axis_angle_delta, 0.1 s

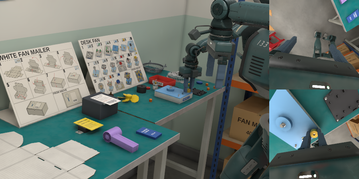R 243 -500 48, -1 0 -100, -90 -43 1, 22. L 329 256 344, 0 0 -100, 0 -100 0, 110. Base. Camera 639 1371 679, -6 -94 -33, -100 4 8

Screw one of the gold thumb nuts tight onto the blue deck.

right position: 0.0 0.0 0.0; rotation: -0.02 0.00 -1.00 28.0; gripper: 0.0
left position: 0.0 0.0 0.0
base: 0.0 0.0 0.0
